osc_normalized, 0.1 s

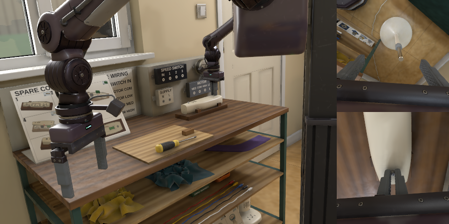R 348 -655 838, 2 -2 -100, 87 -50 3, 8. L 382 480 913, 0 0 -100, 0 100 0, 110. Base. Camera 17 939 1182, 34 -90 -26, -94 -33 -8

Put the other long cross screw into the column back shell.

[0.000, 0.000, 0.000, 0.003, 0.003, 0.000, 0.66, 0.000, 0.000, 0.000, 0.000, 0.000, 0.000, -1.00, 0.000, 0.000, 0.000]
